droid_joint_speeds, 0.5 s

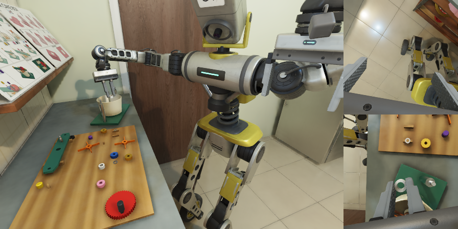R joints 97 104 -86 103 -68 97 -79, 295 -466 158, 6 36 -93, 99 -15 1, 18. L joints 28 120 19 134 -36 101 -133, 195 281 309, 0 0 -100, 0 -100 0, 110. Torso joints 388. Base. Camera 613 359 441, -59 -67 -44, -74 67 -3

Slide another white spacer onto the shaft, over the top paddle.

[-0.03, -0.06, 0.22, -0.67, -0.12, 0.39, -0.53, 1.00, 0.00, 0.00, 0.00, 0.00, 0.00, 0.00, 0.00, 0.00, 0.000, 0.000, 0.000, 0.000]
